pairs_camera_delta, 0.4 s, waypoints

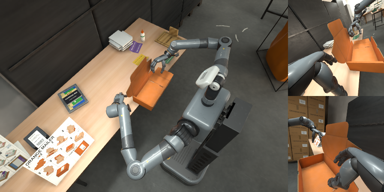R 106 -193 1505, -16 92 37, -96 -6 -27, 50, tips 17 14 124, 27 80 125, 6 81 125, -16 80 121. L -134 53 1346, 20 33 92, 10 93 -36, 92, tips 17 5 124, 29 -102 125, 6 -105 125, -18 -106 121. Base. Camera 2237, -4 -51 -86

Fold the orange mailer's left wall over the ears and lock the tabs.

R: position x=+10 y=-18 z=+28 rotation rx=-12.2 ry=+8.7 rz=+7.9 grip=+3 thumb thumb_x=+0 thumb_y=-3 thumb_z=+0 index index_x=+0 index_y=+2 index_z=+0 middle middle_x=+0 middle_y=+2 middle_z=+0 ring ring_x=+0 ring_y=+3 ring_z=+0 | L: position x=+14 y=+0 z=+3 rotation rx=-4.8 ry=+0.4 rz=+15.9 grip=+4 thumb thumb_x=+0 thumb_y=+8 thumb_z=-3 index index_x=+1 index_y=-6 index_z=-2 middle middle_x=+0 middle_y=-2 middle_z=+0 ring ring_x=+0 ring_y=-1 ring_z=+0 | base forward=+0 left=+0 turn_left=+0.0
